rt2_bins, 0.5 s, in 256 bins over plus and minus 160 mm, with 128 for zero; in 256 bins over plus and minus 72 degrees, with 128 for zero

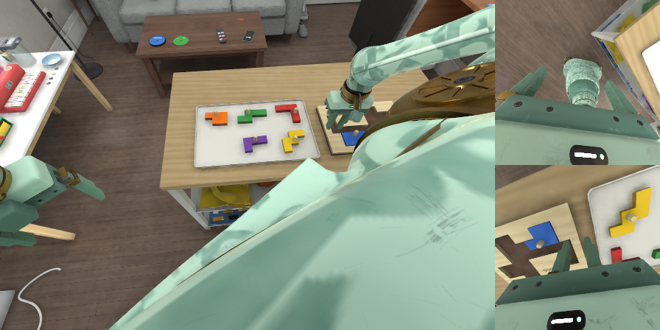R 236 -525 84, 1 0 -100, 64 77 0, 26. L 388 143 237, 0 0 -100, 0 -100 0, 110. Head -41 62. Camera 109 -43 589, 35 -31 -88, -66 -75 0

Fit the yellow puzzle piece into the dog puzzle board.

0 178 195 119 128 128 128 196 128 128 128 128 128 128 0 128 128
